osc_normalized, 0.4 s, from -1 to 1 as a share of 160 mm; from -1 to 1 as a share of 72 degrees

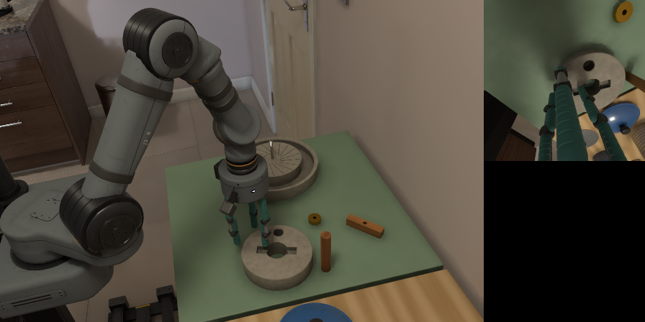R 442 55 839, 0 0 -100, 99 17 0, 58. Camera 363 -666 1593, 9 80 -60, 97 -19 -11

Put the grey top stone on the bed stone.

[0.232, -0.138, 0.076, 0.000, 0.000, 0.018, 0.10]
